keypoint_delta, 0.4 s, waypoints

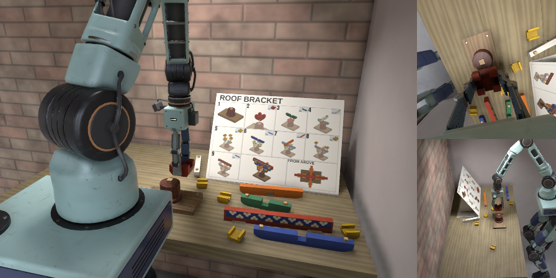R -80 388 837, 0 100 -1, 28 1 96, 57. Base. Camera 524, 0 35 94, 100 0 0

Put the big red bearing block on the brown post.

R462509505505500506495500493 B500500500
